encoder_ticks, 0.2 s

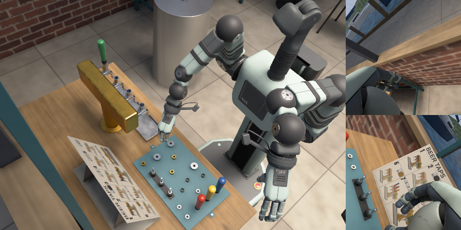R joints 157 -12 -6 125 -27 5 -18, 469 -120 242, 1 -1 -100, 88 47 0, 29, tips 13 19 104, 20 60 105, 5 61 105, -8 34 56. L joints 166 4 15 71 71 -48 -12, 499 305 542, 1 0 -100, -66 -75 0, 81, tips 13 10 103, 18 -89 104, 3 -89 105, -11 -90 102. Torso joints 690. Base. Camera 866 338 1237, -39 -43 -81, -80 60 7
3831,1906,1983,3476,1736,2101,1846,29,13,19,104,20,60,105,5,61,105,-8,34,56,3936,2091,2219,2860,2861,1498,1910,81,13,10,103,18,-89,104,3,-89,105,-11,-90,102,690,0,0,2048

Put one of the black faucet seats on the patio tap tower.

3776,1924,2116,3480,1863,2176,1879,29,13,19,104,20,60,105,5,61,105,-9,34,56,3936,2092,2221,2862,2861,1500,1911,81,13,10,103,18,-89,104,3,-89,105,-11,-90,102,690,0,0,2048
